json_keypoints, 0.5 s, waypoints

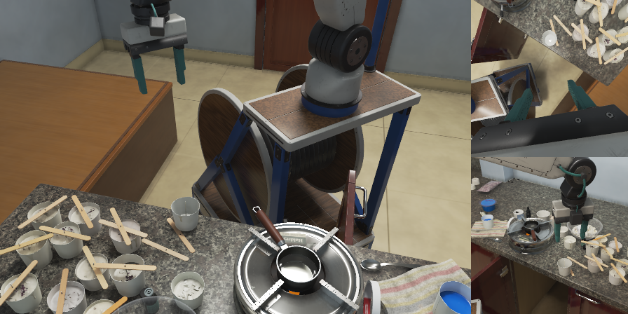R 309 -575 280, 9 0 -100, -1 -100 0, 70. Camera 1007 -813 666, -67 40 -62, 50 86 0
{"arm": {"points": [298.5, -575.5, 399.6, 309.9, -530.2, 280.2, 309.0, -620.2, 280.0]}}

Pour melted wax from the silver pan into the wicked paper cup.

{"arm": {"points": [405.8, -550.0, 354.2, 418.4, -505.0, 234.9, 417.6, -595.0, 234.7]}}
